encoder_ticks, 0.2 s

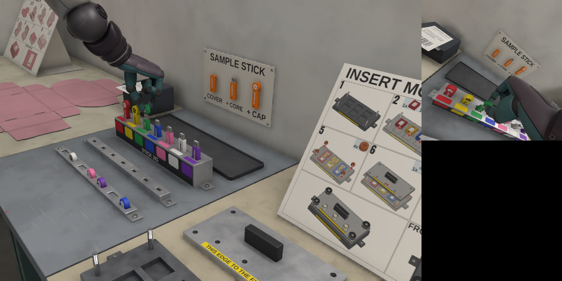R joints -27 45 -24 106 -38 -8 58, 604 61 117, 5 0 -100, 100 -7 5, 0, tips 15 36 124, 16 55 125, 7 45 63, -10 43 56, -22 42 51. Torso joints 738. Base. Camera 145 -735 447, 58 70 -42, 78 -63 1
1746,2556,1770,3251,1614,1953,2710,0,15,36,124,16,55,125,7,45,63,-10,43,56,-22,42,51,738,0,0,2048

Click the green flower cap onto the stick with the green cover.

1741,2560,1767,3251,1618,1950,2710,0,16,46,120,18,44,121,7,45,63,-10,43,56,-21,41,51,738,0,0,2048
